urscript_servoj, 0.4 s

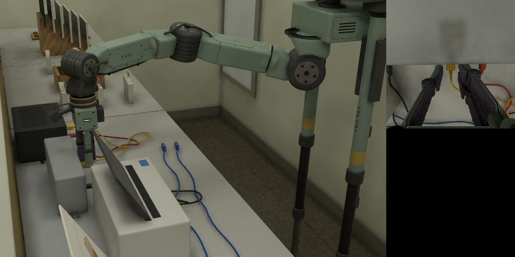R joints 25 103 -98 59 -75 90 34, 879 49 70, 0 0 -100, -2 -100 0, 27. Torso joints 567. Base. Camera 1047 1262 666, -32 -86 -39, -94 35 1
servoj([0.4403, 1.7909, -1.7101, 1.0348, -1.3110, 1.5683, 0.5955])
rq_move(198)
set_torso([0.567])
set_base([0.000, 0.000, 0.0000])

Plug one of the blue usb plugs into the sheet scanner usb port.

servoj([0.4523, 1.8484, -1.6771, 1.0437, -1.2781, 1.6240, 0.6010])
set_base([0.000, 0.000, -0.0001])
